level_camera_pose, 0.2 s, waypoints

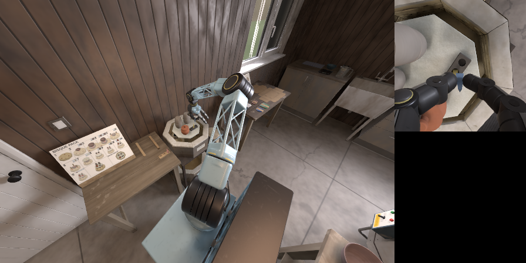R -21 812 962, 5 99 16, 95 1 -32, 6, tips 0 -16 175, 30 116 164, 0 13 178, -30 115 164. Base. Head -52 46. Camera 1031, 0 72 69, 100 0 0
R495703490505599516595501468006t500500500i500500500m500500500r500500500 B500500500 E500500

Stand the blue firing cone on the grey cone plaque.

R495714491505598517595500469002t500501499m500497499
